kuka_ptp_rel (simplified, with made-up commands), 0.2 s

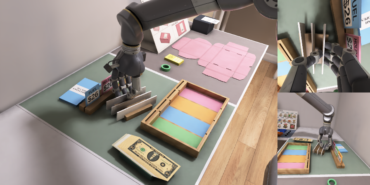R joints 21 37 14 85 -29 70 0, 667 -117 48, 0 0 -100, 92 -39 0, 0, tips 0 -14 175, 30 9 177, 0 10 177, -30 10 177. Torso joints 598. Camera 330 522 602, 33 -73 -60, -87 -48 10

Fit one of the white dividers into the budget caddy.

PTP_REL {A1 0.07, A2 -0.43, A3 0.12, A4 -0.22, A5 -0.18, A6 0.77, A7 -0.81}
SET_thumb({thumb_x 0.0, thumb_y 8.1, thumb_z -5.2})
SET_index({index_x 0.0, index_y -4.9, index_z -2.3})
SET_middle({middle_x 0.0, middle_y -4.9, middle_z -2.3})
SET_ring({ring_x 0.0, ring_y -4.9, ring_z -2.3})
